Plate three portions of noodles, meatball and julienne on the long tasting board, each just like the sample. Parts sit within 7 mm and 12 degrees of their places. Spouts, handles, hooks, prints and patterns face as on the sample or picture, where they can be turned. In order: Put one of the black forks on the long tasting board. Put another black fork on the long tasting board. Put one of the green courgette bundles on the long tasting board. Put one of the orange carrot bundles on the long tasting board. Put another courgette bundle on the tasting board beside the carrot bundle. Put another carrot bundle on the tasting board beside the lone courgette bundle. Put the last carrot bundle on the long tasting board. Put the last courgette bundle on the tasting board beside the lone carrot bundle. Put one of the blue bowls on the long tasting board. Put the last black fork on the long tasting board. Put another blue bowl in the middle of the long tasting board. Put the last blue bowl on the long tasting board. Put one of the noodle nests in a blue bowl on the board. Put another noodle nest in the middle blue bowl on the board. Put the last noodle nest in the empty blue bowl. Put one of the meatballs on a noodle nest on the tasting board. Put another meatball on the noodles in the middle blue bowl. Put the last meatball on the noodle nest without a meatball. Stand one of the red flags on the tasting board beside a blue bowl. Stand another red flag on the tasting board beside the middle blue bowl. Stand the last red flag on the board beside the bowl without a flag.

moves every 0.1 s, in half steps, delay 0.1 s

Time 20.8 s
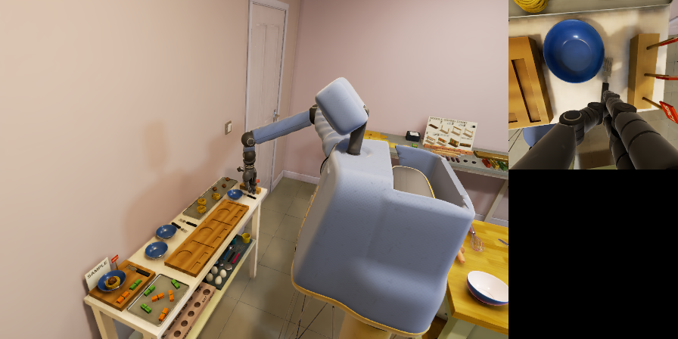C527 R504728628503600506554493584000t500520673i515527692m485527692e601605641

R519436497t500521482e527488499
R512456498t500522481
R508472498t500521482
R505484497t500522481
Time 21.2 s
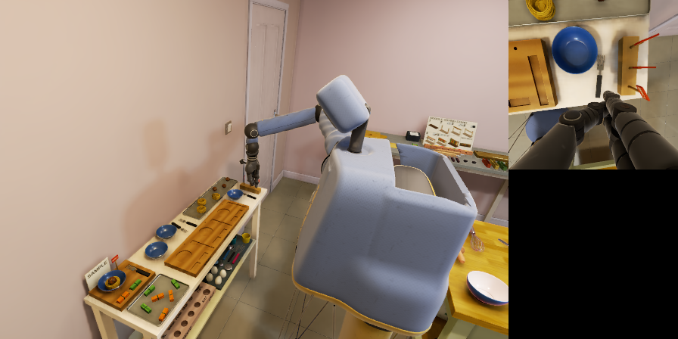C527 R507718627503600506554493584000t500520673i515527692m485527692e606603641

Rt500521482
R501492497t500522481
Rt500521482
Rt500522481
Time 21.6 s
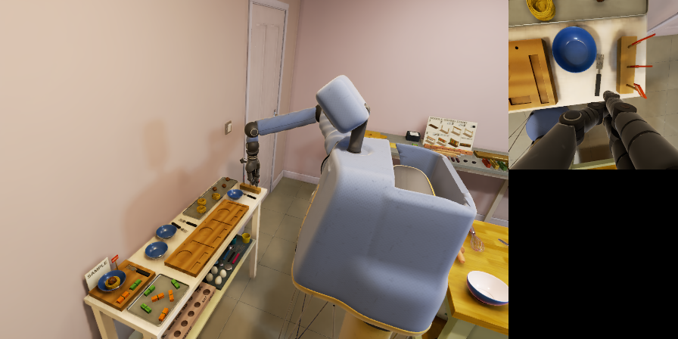C527 R507717628504600506554493584000t500520673i515527692m485527692e606603641

Rt500521482
Rt500522481
Rt500521482
R503496496t500522481
R503494496t500521482
R501490497t500522481
R501490497t500521482
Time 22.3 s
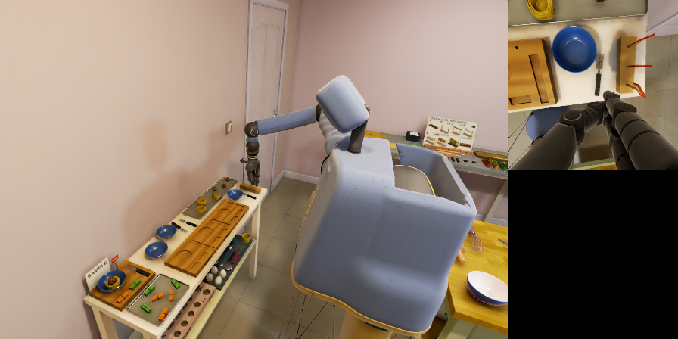C527 R508716627504600506554493584000t500520673i515527692m485527692e606603641

Rt500522481
Rt500521482
Rt500522481
Rt500523480
Rt500513488i500501500m500501500
Rt500484504i500520500m500520500
Rt500442513i500550494m500550494
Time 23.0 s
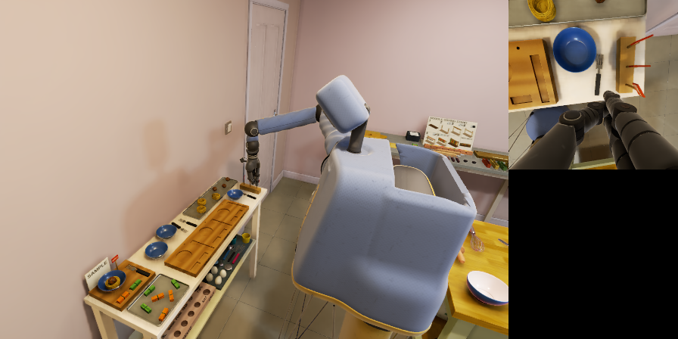C527 R508716627504600506554493584000t500519672i515531692m485531692e606603641

Rt500402507i500555490m500555490
Rt500406496i500547486m500547486
Rt500440489i500525491m500525491
Ri500513494m500513494
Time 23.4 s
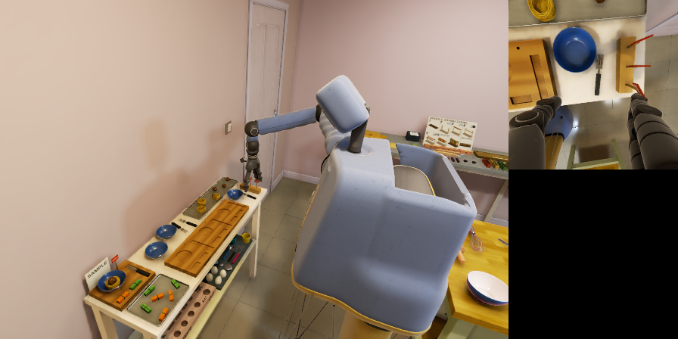C527 R508716627504600506554493584148t500414678i515584683m485584683e606603640

Ri500509495m500508496
Rm500508496
Rt500500501
R501496497t500501501
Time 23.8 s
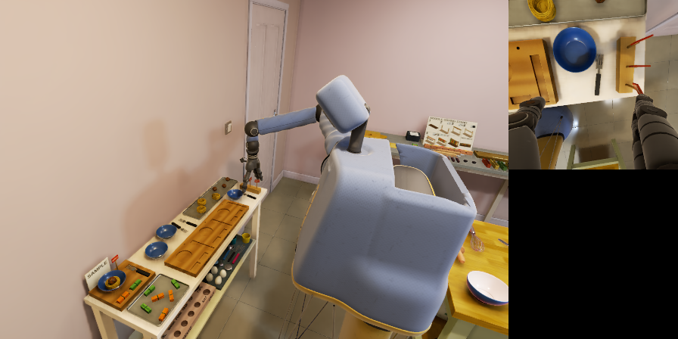C527 R508716627504600506554493584152t500406675i515586682m485586682e606603641

R497484495
R494468492m500506496
R471466470500498500500i500506496
R439476444t500503501i500503496m500502496e427470498
